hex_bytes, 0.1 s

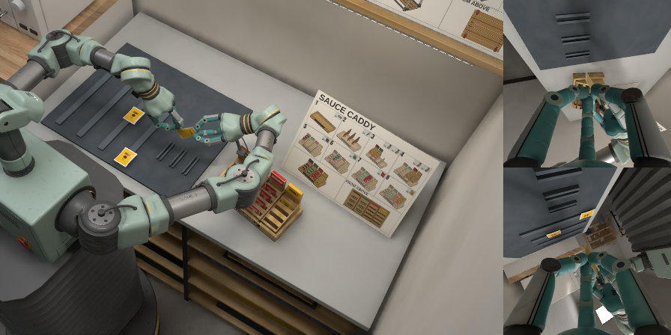R -42 1404 1024, -89 44 6, -41 -76 -50, 0, tips 0 -8 146, 8 5 147, -7 2 145. L -112 1370 1026, 42 91 -4, 9 0 100, 5, tips 0 15 145, 4 -3 145, -10 -5 144. Base. Camera 1575, 7 84 54, 100 -9 0

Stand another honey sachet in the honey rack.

89B80C75888E859638FFF80080080080080080080080080087E7F27D47FA858921C8F80087F7FF88D7B480078D7B380D800800800
